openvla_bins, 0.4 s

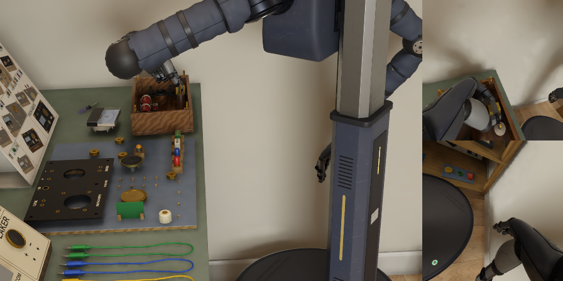R 410 120 2291, 32 91 25, -79 11 60, 96, tips 15 -12 123, 21 106 124, 4 106 125, -13 107 122, -28 104 102. L -93 -167 2096, 57 75 35, 8 37 -92, 14, tips 15 -27 124, 15 -68 125, 7 -45 63, -10 -44 56, -22 -42 51. Base. Camera 1658, -4 -90 -44

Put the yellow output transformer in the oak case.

128 128 128 128 128 128 255 128 128 128 128 128 128 128 128 128 128 128 128 128 128 128 128 130 130 123 128 127 0 128 128 128 128 128 128 128 128 128 128 128 128 128 128 128 128 128 128
